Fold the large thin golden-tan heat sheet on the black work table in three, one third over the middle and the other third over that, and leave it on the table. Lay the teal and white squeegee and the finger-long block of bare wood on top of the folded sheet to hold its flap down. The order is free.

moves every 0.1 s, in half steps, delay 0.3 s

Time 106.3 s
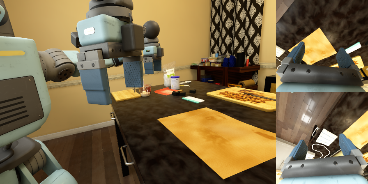C513 R494512311500600500546500589094e440479228 L520516416500600500546500589094e467497496

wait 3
L501502501500498500500
L503504503500496500500
L504504504499496501500
L504504504499496501500
L504506504499494501500
L506508506497492500500
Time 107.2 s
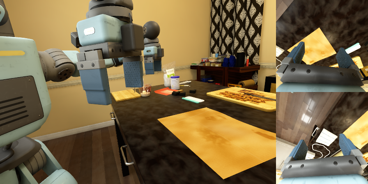C513 R494512311500600500546500589094e440479228 L520517416500600500544500590094e467497496

L506508506497492500500
L507510507497492503500
Re501500499 L508512506497490503500e499516501
L508514506496488501500
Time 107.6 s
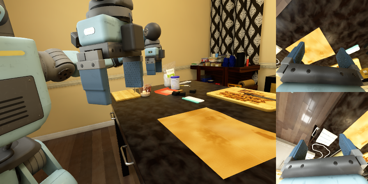C513 R494512311500600500546500589094e440479228 L522518417499600498540502592094e466498497

L511516506496488501500
L511518506497488503500
L510518504496488504500e500516497
L510518502494486503500e502526496
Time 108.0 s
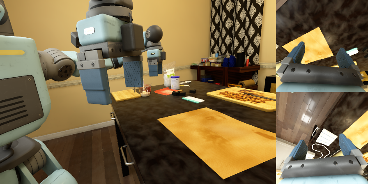C513 R494512311500600500546500589094e440479227 L523521419498600495532505594094e465501497

L511520500494488503500e501522499
L513522499496488504500e503520497
L511524497496486504500e504520496
L514522495494486503500e504522493
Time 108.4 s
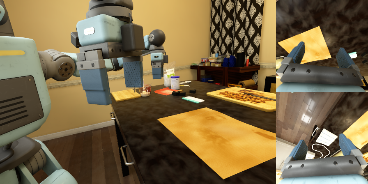C513 R494511311500600500546500589094e440479227 L526525420496600492523509597094e465505497

L513526493496488504500e509524492
L516524488496488504500e512518492
L514528486496488504500e512526489
L516524482496490504500e513526488
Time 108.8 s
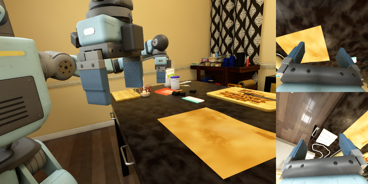C513 R494511311500600500546500589094e440479228 L529530419494599487513513598094e466509496

L516524479496490504500e517520486
L516524476496488504500e519518485
L516524474497490506500e520520484
L516524471497492506500e523518481
